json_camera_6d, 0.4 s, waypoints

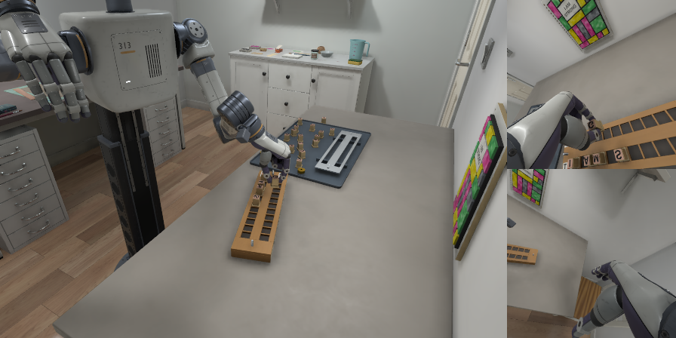R -312 -110 528, -1 86 50, 73 35 -59, 96, tips 15 -12 123, 21 106 124, 4 106 125, -13 107 122, -28 104 102. L 60 26 877, 0 86 51, -100 1 -2, 5, tips 15 -33 124, 15 -60 126, 7 -45 63, -10 -43 56, -22 -41 51. Base. Camera 1434, 1 -86 -50
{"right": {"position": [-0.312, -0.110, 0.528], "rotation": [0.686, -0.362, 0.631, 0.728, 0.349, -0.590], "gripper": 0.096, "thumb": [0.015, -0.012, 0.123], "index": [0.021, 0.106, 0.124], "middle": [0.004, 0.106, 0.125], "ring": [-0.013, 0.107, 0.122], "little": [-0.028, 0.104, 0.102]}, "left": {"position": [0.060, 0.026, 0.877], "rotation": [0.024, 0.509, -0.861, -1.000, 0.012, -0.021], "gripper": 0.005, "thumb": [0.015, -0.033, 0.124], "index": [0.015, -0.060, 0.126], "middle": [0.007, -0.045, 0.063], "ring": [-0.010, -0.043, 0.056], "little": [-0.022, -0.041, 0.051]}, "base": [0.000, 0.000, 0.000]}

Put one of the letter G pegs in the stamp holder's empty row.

{"right": {"position": [-0.312, -0.110, 0.528], "rotation": [0.686, -0.363, 0.631, 0.728, 0.349, -0.590], "gripper": 0.096, "thumb": [0.015, -0.012, 0.123], "index": [0.021, 0.106, 0.124], "middle": [0.004, 0.106, 0.125], "ring": [-0.013, 0.107, 0.122], "little": [-0.028, 0.104, 0.102]}, "left": {"position": [0.039, 0.086, 0.793], "rotation": [-0.152, 0.496, -0.855, -0.988, -0.083, 0.127], "gripper": 0.000, "thumb": [0.018, -0.051, 0.118], "index": [0.018, -0.043, 0.120], "middle": [0.007, -0.045, 0.063], "ring": [-0.011, -0.042, 0.056], "little": [-0.022, -0.041, 0.051]}, "base": [0.000, 0.000, 0.000]}
